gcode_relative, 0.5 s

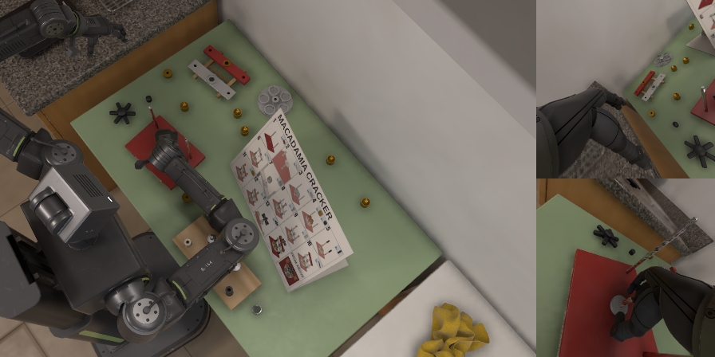R 329 237 29, 0 0 -100, 36 93 0, 22, tips 14 15 90, 14 62 91, 5 37 59, -8 34 52, -18 33 48. L 319 472 275, 0 0 -100, -100 0 0, 81, tips 13 11 103, 20 -89 104, 5 -90 105, -8 -33 56, -18 -33 50. Base. Camera 208 -412 1550, 21 25 -94, 85 -53 4

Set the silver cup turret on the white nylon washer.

T1 G91 G1 X14.9 Y-48.6 Z105.3 A0.2 B0.1 C-6.4 S36.1
T1 M100 (thumb) -0.7 -8.8 3.9
T1 M100 (index) -0.4 9.8 4.0
T1 M100 (middle) -0.1 0.0 2.6
T1 M100 (ring) 0.1 -0.3 3.1
T1 M100 (little) -0.8 0.1 1.2
T2 G91 G1 X0.0 Y-0.1 Z0.0
